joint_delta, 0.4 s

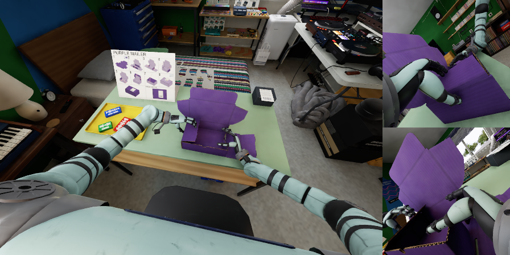R joints 25 39 -65 81 47 40 61, 452 -75 74, 20 98 -2, 97 -20 11, 79, tips 18 -6 105, 17 84 106, 7 88 105. L joints 29 32 -29 76 128 -69 -54, 465 98 86, -1 -56 -83, -24 81 -54, 66, tips 13 0 104, 18 -78 105, 3 -78 105. Torso joints 322. Base. Head 10 52. Camera 91 14 641, 57 11 -82, 17 -98 -1

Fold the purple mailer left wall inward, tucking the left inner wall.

R501494492485490516509501t495500500i500503499m497499500 L498501495512468510484491t500498500i500511500m500509500 B500500500
